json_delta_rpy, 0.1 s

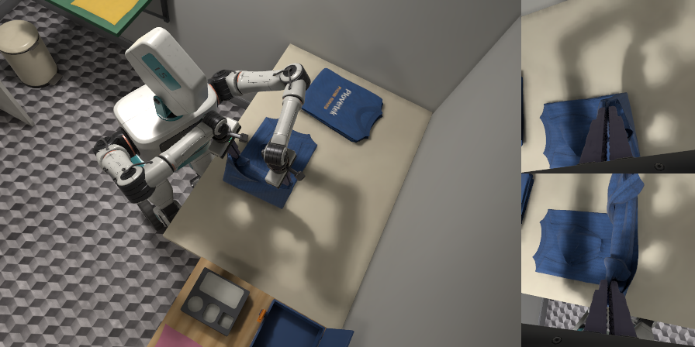R 282 120 1047, 11 27 -96, 38 -90 -21, 4. L 477 203 1046, 11 27 -96, 38 -90 -21, 5. Base. Camera 788 -327 2405, -26 32 -91, 62 78 9

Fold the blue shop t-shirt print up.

{"right": {"position": {"x": 1.0, "y": -3.0, "z": 0.1}, "rotation": {"roll": 0.0, "pitch": 0.0, "yaw": -0.8}, "grip": 0.00}, "left": {"position": {"x": 1.7, "y": -5.1, "z": -0.1}, "rotation": {"roll": 0.0, "pitch": 0.0, "yaw": -0.7}, "grip": 0.00}, "base": {"forward": 0.0, "left": 0.0, "turn_left": 0.7}}
